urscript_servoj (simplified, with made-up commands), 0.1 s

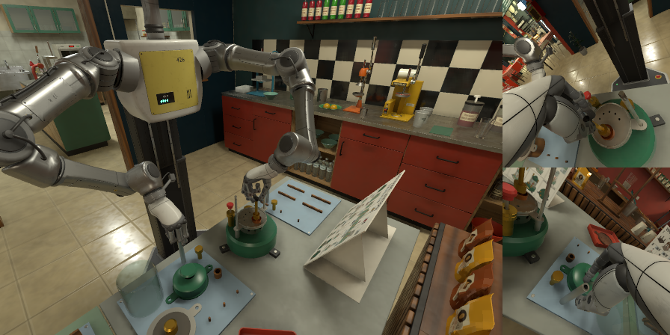R joints 59 62 -126 128 -13 -69 128, 423 -242 121, 1 0 -100, 100 0 1, 15, tips 15 28 134, 17 73 135, 7 47 80, -11 43 71. L joints 88 26 -121 69 -23 60 55, 547 5 211, 0 -1 -100, 84 54 0, 6, tips 17 -40 134, 26 -60 135, 6 -63 135, -11 -47 60. Torso joints 894. Base. Camera 980 -506 700, -59 65 -48, 74 67 0
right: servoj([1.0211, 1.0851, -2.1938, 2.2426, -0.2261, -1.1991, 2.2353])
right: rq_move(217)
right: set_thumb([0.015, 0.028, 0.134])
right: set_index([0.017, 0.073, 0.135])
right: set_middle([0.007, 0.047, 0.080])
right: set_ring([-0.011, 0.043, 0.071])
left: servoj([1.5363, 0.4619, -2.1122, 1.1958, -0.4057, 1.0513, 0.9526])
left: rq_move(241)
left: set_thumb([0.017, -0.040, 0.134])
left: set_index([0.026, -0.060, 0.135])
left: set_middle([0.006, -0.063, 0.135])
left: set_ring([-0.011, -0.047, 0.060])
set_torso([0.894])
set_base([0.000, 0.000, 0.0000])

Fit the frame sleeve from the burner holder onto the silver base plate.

right: servoj([1.0205, 1.0861, -2.1939, 2.2420, -0.2278, -1.1973, 2.2360])
right: rq_move(218)
right: set_thumb([0.015, 0.029, 0.134])
right: set_index([0.017, 0.073, 0.136])
right: set_middle([0.006, 0.047, 0.080])
left: servoj([1.5700, 0.3106, -2.1618, 1.0127, -0.4896, 1.3264, 0.6395])
left: rq_move(255)
left: set_thumb([0.016, -0.052, 0.130])
left: set_index([0.025, -0.055, 0.133])
left: set_middle([0.006, -0.056, 0.132])
set_base([0.000, 0.000, -0.0005])
